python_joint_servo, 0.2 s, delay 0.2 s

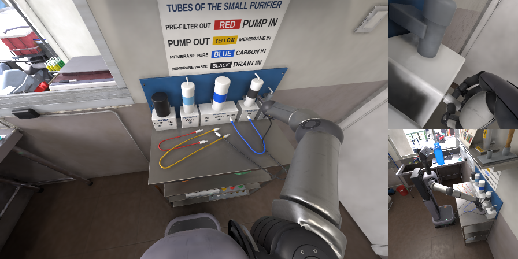R joints 102 47 31 54 78 43 -57, 599 -521 37, 38 -1 -92, -1 -100 0, 1, tips 13 31 89, 15 52 91, 5 38 53, -9 37 47. Torso joints 721. Base. Head -8 52. Camera 122 -14 608, 61 -8 -79, -14 -99 0
arm.servo_j([1.781, 0.823, 0.546, 0.937, 1.370, 0.753, -0.993])
arm.gripper.move(0.001)
arm.move_thumb(0.013, 0.031, 0.089)
arm.move_index(0.015, 0.052, 0.091)
arm.move_middle(0.005, 0.038, 0.053)
arm.move_ring(-0.009, 0.037, 0.047)
torso.move(0.721)
base.move(0.000, 0.000, 0.000)
head.move(-0.139, 0.908)

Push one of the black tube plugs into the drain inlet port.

arm.servo_j([1.748, 0.788, 0.568, 0.882, 1.398, 0.756, -1.010])
arm.gripper.move(0.000)
arm.move_thumb(0.016, 0.046, 0.080)
arm.move_index(0.018, 0.036, 0.082)
arm.move_middle(0.005, 0.037, 0.053)
head.move(-0.138, 0.907)
